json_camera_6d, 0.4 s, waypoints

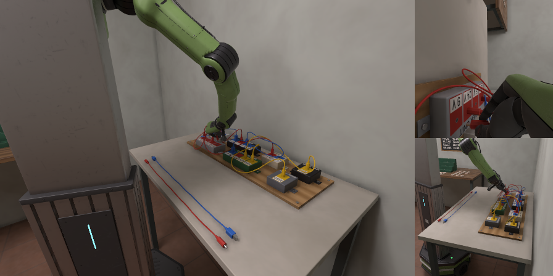R 55 -10 1034, 36 38 85, -89 -14 44, 0, tips 15 40 123, 16 63 127, 7 44 64, -10 38 59. Base. Camera 1258, -2 -93 -36
{"arm": {"position": [0.055, -0.010, 1.034], "rotation": [-0.285, 0.914, -0.290, -0.889, -0.139, 0.436], "gripper": 0.000, "thumb": [0.015, 0.040, 0.123], "index": [0.016, 0.063, 0.127], "middle": [0.007, 0.044, 0.064], "ring": [-0.010, 0.038, 0.059]}, "base": [0.000, 0.000, 0.000]}

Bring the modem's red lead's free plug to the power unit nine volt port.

{"arm": {"position": [0.054, -0.006, 1.035], "rotation": [-0.325, 0.908, -0.264, -0.884, -0.192, 0.426], "gripper": 0.000, "thumb": [0.017, 0.051, 0.119], "index": [0.017, 0.052, 0.124], "middle": [0.006, 0.044, 0.064], "ring": [-0.010, 0.038, 0.059]}, "base": [0.000, 0.000, 0.000]}
